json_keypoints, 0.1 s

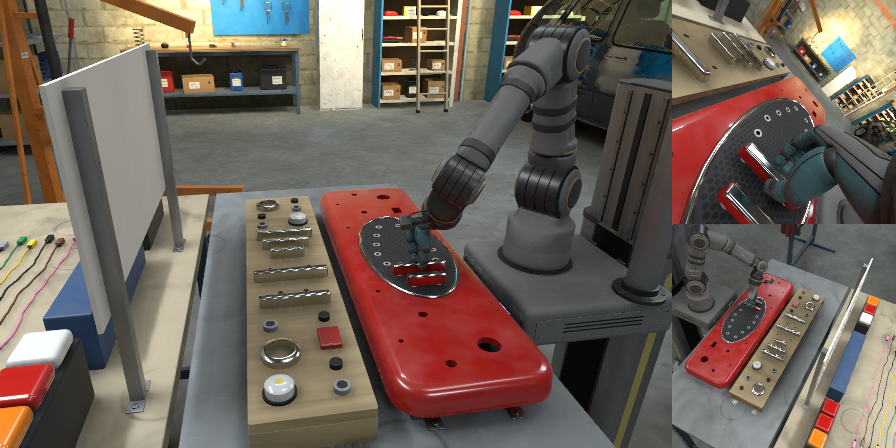R 343 80 945, -1 -1 -100, 2 -100 1, 18, tips 13 23 104, 18 53 105, 4 53 104. Base. Camera 623 846 1374, -15 -90 -41, -99 16 0
{"arm": {"points": [344.4, 81.2, 1065.2, 342.3, 99.2, 945.1, 343.0, 61.3, 945.4], "thumb": [13.4, 22.5, 103.9], "index": [18.4, 52.9, 104.8], "middle": [3.9, 53.1, 104.3]}, "base": [0.0, 0.0, 0.000]}

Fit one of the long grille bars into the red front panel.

{"arm": {"points": [355.0, 83.8, 1082.4, 353.1, 103.0, 962.3, 353.8, 62.5, 962.6], "thumb": [13.5, 22.0, 104.0], "index": [18.3, 55.6, 104.8], "middle": [3.9, 55.1, 104.8]}}
